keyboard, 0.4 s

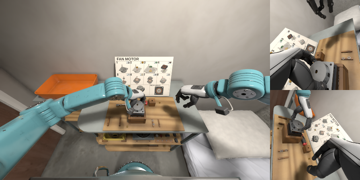R 234 374 257, 0 100 0, -65 0 76, 9, tips 15 29 124, 15 64 125, 7 43 74. L 12 432 284, 0 100 -1, -72 -1 -70, 58, tips 15 -11 124, 24 -84 125, 6 -85 125. Base. Head 0 47. Camera 575, 0 73 68, 100 0 0

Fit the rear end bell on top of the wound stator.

R> x1 L> f5 x15
